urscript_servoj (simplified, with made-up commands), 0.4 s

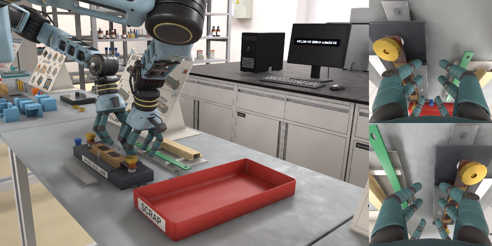R joints 78 37 -112 103 -103 51 70, 408 -72 905, 0 25 -97, -100 0 0, 32, tips 18 -24 131, 19 24 131, -19 24 131, -19 -24 131. L joints 69 37 -102 102 -107 57 68, 408 67 905, -1 -25 -97, 100 -1 0, 32, tips 19 24 131, 19 -24 131, -19 -24 131, -19 24 131. Torso joints 830. Base. Camera -53 -843 1232, 60 75 -27, 78 -62 0
right: servoj([1.3568, 0.6379, -1.9514, 1.8052, -1.7952, 0.8896, 1.2220])
right: rq_move(182)
right: set_thumb([0.018, -0.024, 0.131])
right: set_index([0.019, 0.024, 0.131])
right: set_middle([-0.019, 0.024, 0.131])
right: set_ring([-0.019, -0.024, 0.131])
left: servoj([1.2126, 0.6530, -1.7769, 1.7885, -1.8593, 1.0001, 1.1791])
left: rq_move(182)
left: set_thumb([0.019, 0.024, 0.131])
left: set_index([0.019, -0.024, 0.131])
left: set_middle([-0.019, -0.024, 0.131])
left: set_ring([-0.019, 0.024, 0.131])
set_torso([0.830])
set_base([0.000, 0.000, 0.0000])

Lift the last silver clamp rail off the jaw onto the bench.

right: servoj([1.4299, 0.6652, -1.9070, 1.8845, -1.7394, 0.9580, 1.2536])
right: set_thumb([0.019, -0.024, 0.131])
right: set_index([0.019, 0.025, 0.131])
right: set_middle([-0.019, 0.024, 0.130])
right: set_ring([-0.019, -0.024, 0.130])
left: servoj([1.2766, 0.7003, -1.7314, 1.8769, -1.8045, 1.0687, 1.1998])
left: set_index([0.019, -0.025, 0.131])
set_base([0.000, 0.000, 0.0001])
